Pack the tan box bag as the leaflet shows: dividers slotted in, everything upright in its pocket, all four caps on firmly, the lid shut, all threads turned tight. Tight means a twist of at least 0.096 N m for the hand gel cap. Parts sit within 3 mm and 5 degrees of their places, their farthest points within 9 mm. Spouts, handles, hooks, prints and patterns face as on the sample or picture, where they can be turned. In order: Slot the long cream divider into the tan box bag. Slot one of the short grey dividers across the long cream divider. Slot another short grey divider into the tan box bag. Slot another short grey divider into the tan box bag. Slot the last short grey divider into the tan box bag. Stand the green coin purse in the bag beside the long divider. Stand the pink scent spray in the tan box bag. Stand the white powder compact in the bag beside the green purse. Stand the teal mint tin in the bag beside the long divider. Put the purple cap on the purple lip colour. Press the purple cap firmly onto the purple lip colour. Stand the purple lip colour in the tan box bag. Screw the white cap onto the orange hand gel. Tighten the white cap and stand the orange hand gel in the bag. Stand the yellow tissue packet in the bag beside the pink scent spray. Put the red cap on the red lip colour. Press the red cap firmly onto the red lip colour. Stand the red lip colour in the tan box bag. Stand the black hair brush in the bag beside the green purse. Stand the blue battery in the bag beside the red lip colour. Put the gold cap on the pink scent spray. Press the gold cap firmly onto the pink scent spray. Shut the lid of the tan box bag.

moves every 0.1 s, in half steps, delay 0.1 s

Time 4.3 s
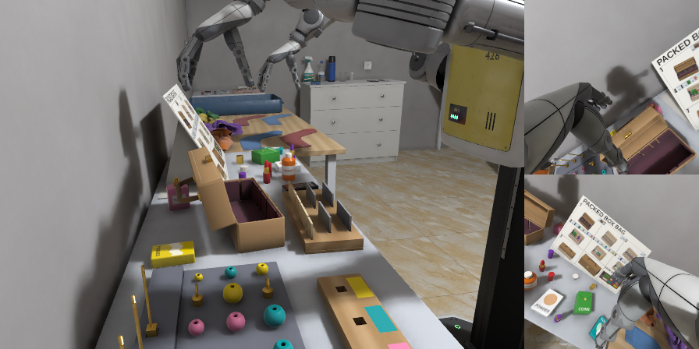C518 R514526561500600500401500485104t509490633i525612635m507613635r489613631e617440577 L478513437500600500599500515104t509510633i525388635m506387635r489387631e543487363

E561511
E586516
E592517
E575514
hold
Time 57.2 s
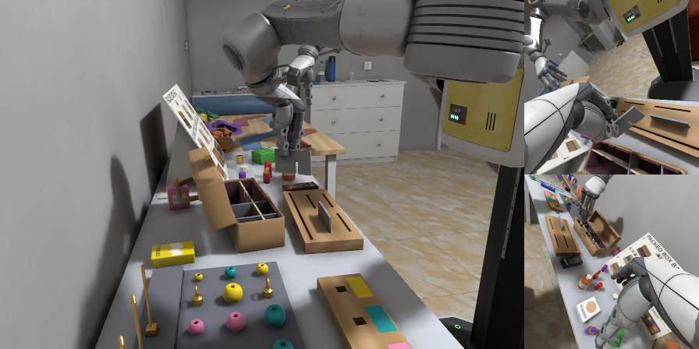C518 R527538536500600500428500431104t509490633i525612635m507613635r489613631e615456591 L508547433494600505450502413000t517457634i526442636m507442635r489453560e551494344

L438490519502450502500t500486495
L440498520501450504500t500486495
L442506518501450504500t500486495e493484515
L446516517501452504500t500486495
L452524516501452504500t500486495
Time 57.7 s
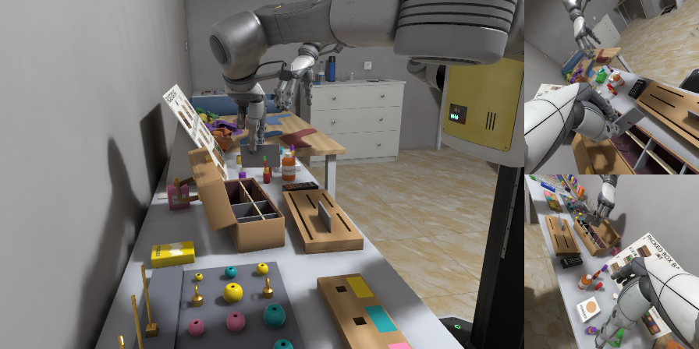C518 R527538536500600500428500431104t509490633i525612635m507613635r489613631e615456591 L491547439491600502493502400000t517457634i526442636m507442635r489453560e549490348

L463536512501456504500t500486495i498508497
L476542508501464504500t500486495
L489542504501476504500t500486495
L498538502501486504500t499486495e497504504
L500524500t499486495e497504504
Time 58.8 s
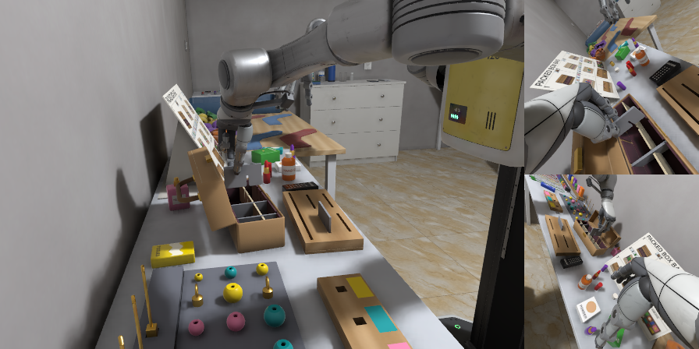C518 R527538536500600500428500431104t509490633i525612635m507613635r489613631e615456591 L485558441489599500521503402000t517457634i526442636m507442635r489453560e548490349

L499504496502498490500t499486495
L495512493505496483500t499486495m499506497
L497514493505496485500t499486495
L500510498t499486495
L502508498t499486495
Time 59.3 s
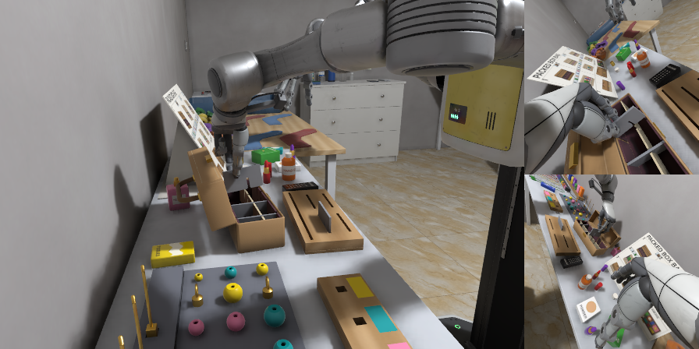C518 R526538536500600500428500431104t509490633i525612635m507613635r489613631e615456591 L484561440498600503524503403000t517457634i526442636m507442636r489453560e547494351

L502506498t499486495
L498504498499500504500t499486495
L496502497t499486495
L500502498499500506500t499486495
L504502499499500508500t499486495
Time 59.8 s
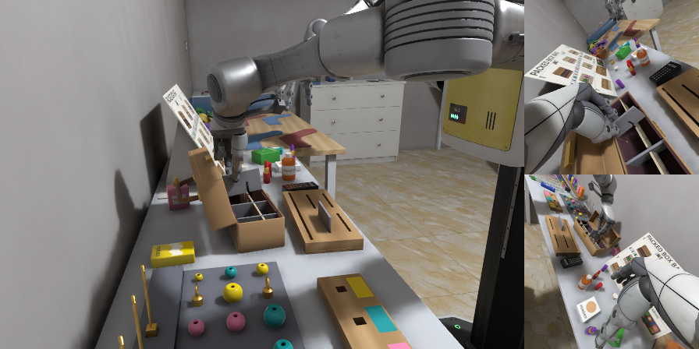C518 R527538536500600500428500431104t509490633i525612635m507613635r489613631e615456591 L483562440496600502524503403000t517457634i526442636m507442636r489453560e547495351

L506502499499500508500t499487495
L508504499499500508500t499487495
L508506499497500508500t499487495
L506506499497500506500t498486495
L504506499499500504500t498486495
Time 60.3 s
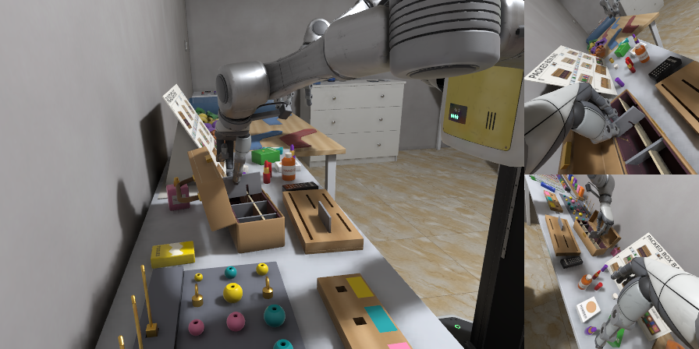C518 R527538536500600500428500431104t509490633i525612635m507613635r489613631e615456591 L484564440490599500523502403000t517457634i526442636m507442635r489453560e548494350

L504508499499500504500t498486495
Lt498487495
Lt498487495
Lt498487495
Lt498486496
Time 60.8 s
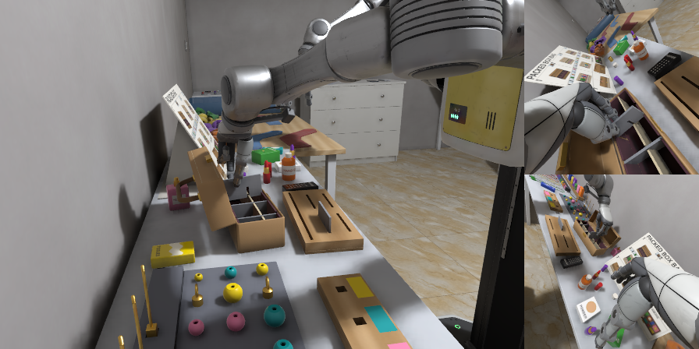C518 R527538536500600500428500431104t509490633i525612635m507613635r489613631e615456591 L484565440488599499523502403000t517457635i526442636m507442635r489453560e548494349

Lt498486496
Lt498486495
L504502499t498486495
L506508499499500508500t498487495i498508497e500494502
L508514501496500511500t498487495
L510522502496500509500t498487495
L506528501t498486495
L504532499t498486495
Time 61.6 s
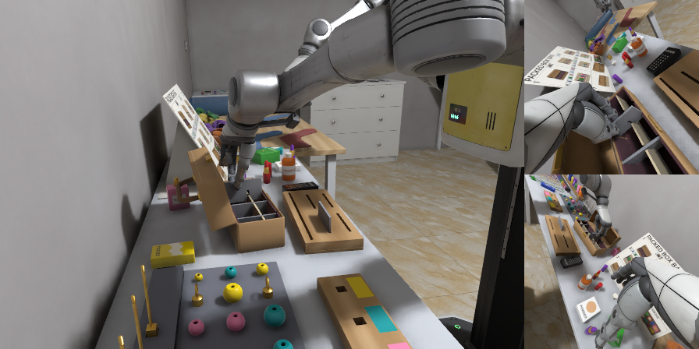C518 R527538536500600500428500431104t509490633i525612635m507613635r489613631e615456591 L485568441482598497524502403000t517457634i526442635m507442635r489453560e548494349

L504530499t498486495
L504528499t498487495
L504522499t498487495
L504516499t498487495
L504512499t497486495
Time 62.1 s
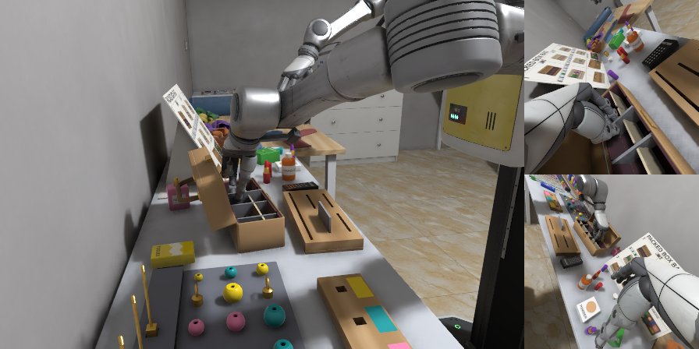C518 R527538536500600500428500431104t509490633i525612635m507613635r489613631e615456591 L485574440482598497524502403000t517458634i526442635m507442635r489453560e547498349

Lt497486495
Lt497487495
Lt497487495
Lt497487495
Lt497487496
Lt497487496
Lt498490497i499506498m500504498
Lt499497499i500502499m500502499
Lt500500499i500499500m500499500
Lt500501500
Li500499500m500499500
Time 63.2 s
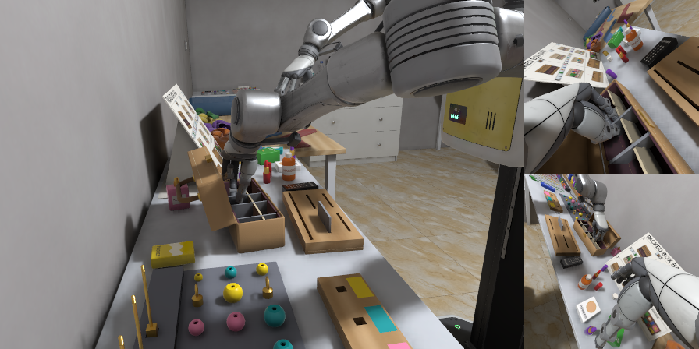C518 R527538536500600500428500431104t509490633i525612635m507613635r489613631e615456591 L485576441482598497524502403001t517459634i526441636m507441635r489453560e547498350

Lt500501500i500499500m500499500
Lt500503500i500497500m500497500
Lt499504500i500495500m500496500
Lt500503500i500495500
Lt500501500i500496500
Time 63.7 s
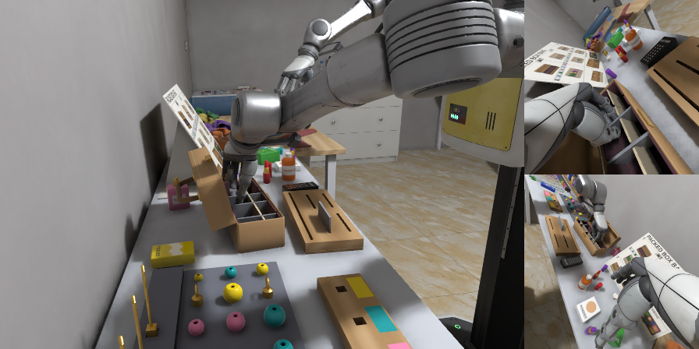C518 R527538536500600500428500431104t509490633i525612635m507613635r489613631e615456591 L485576440482598497524502403010t516463634i526437635m507437635r489453560e547499349

Lt500499500i500497500
hold
hold
L502478498
L502458498500502500500t500501500i500498500m500498500r500501502e502472502
L507448497500508500500t499503500i500498500m500497500r500502505e501464504
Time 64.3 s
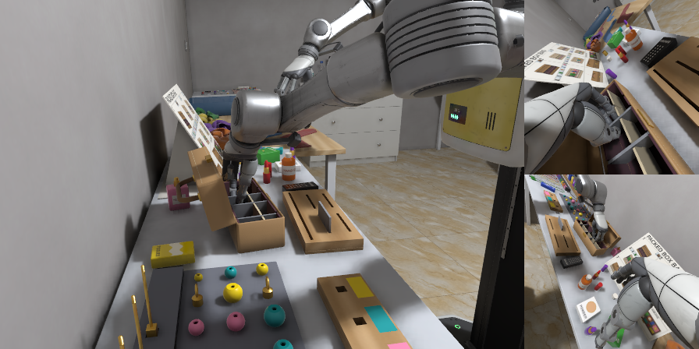C518 R526538536500600500428500431104t509490633i525612635m507613635r489613631e615456591 L485575440482598497524502403011t516462634i526434635m507436636r489453560e548498349

L511448496498518498500i500499500m500497500r500501506e501470504
L520454489497530495500t500503500r500501506e502488498
L529460485497542495500r500501505
L540468483497548493500r500502504
L546472480497550493500r500501503
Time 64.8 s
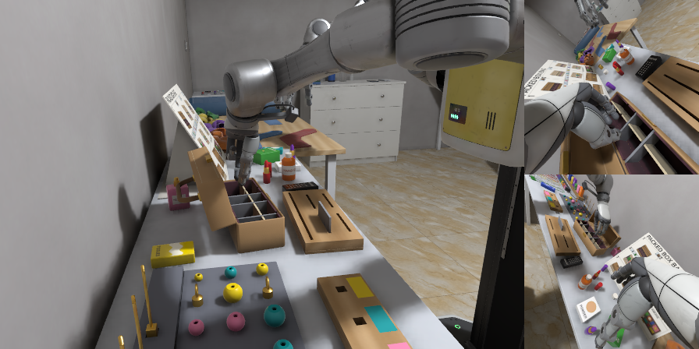C518 R527538536500600500428500431104t509490633i525612635m507613635r489613631e615456591 L488563439483599499503500400017t516466634i526432635m507433636r489455568e549492348

L551478479497550495500
L553482477497550495500
L553486475497550493500e500510498
L555490475499550494500e500510498
L555494475499550496500e498508502
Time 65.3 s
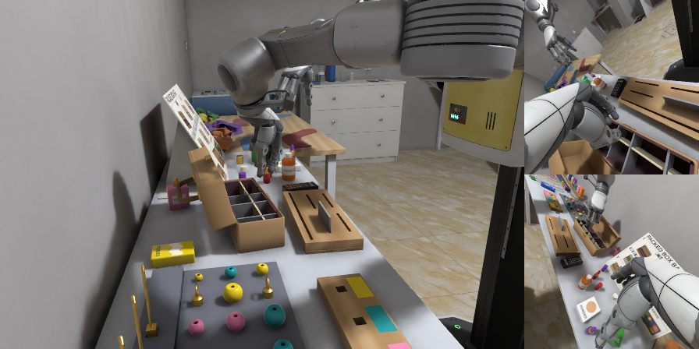C518 R527538536500600500428500431104t509490633i525612635m507613635r489613631e615456591 L503557433488599504455498411017t516466634i526432635m507433636r489456571e550496345

L556498473498550498500
L555500475498550498500
L555504475499550496500
L555510477499550496500
L553514477500550498500e497508504
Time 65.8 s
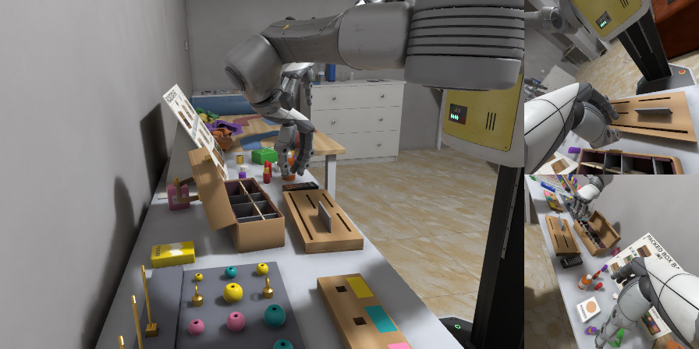C518 R527538536500600500428500431104t509490633i525612635m507613635r489613631e615456591 L517557428493599508421499439017t516466634i526432635m507433636r489456571e551499343

L549518478500550498500
L544520480500548498500
L535524484500542500500
L525528488502536500500
L516528491502528500500
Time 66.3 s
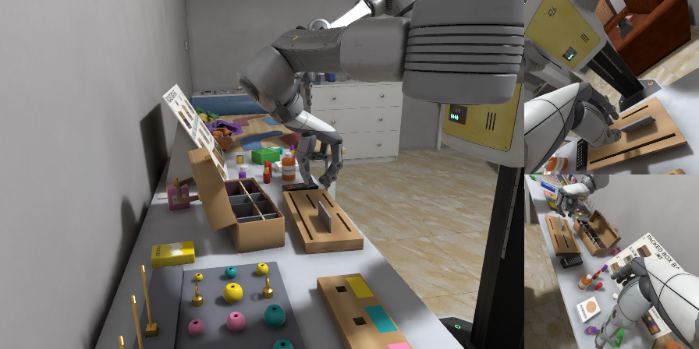C518 R527538536500600500428500431104t509490633i525612635m507613635r489613631e615456591 L528562423497599512403500477017t516466634i526432635m507433636r489456571e550502344

L513526494500520500500
L509516497500510500500
L504504499500504500500
hold
hold
